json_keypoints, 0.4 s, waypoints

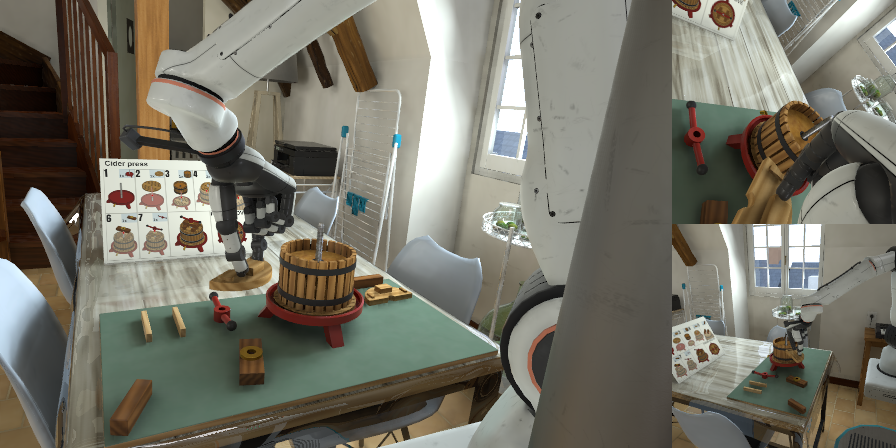R 522 174 214, -6 -12 -99, 75 -66 3, 17, tips 21 40 176, 22 93 178, 10 63 90, -15 60 80, -31 59 72. Base. Camera -160 338 463, 88 -40 -25, -39 -92 9
{"arm": {"points": [529.7, 188.8, 332.6, 508.3, 186.3, 213.1, 536.1, 162.0, 214.4], "thumb": [21.4, 39.8, 176.4], "index": [21.6, 93.2, 178.0], "middle": [9.7, 63.0, 89.5], "ring": [-14.6, 60.3, 80.0], "little": [-31.2, 59.4, 72.2]}, "base": [0.0, 0.0, 0.000]}

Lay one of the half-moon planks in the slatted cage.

{"arm": {"points": [589.9, 69.5, 346.5, 571.7, 69.7, 227.4, 579.4, 49.3, 228.2], "thumb": [23.1, 57.3, 171.8], "index": [23.7, 75.5, 172.7], "middle": [9.6, 63.1, 89.5], "ring": [-14.9, 60.7, 79.9], "little": [-30.6, 59.3, 72.0]}, "base": [0.0, -0.1, 0.000]}
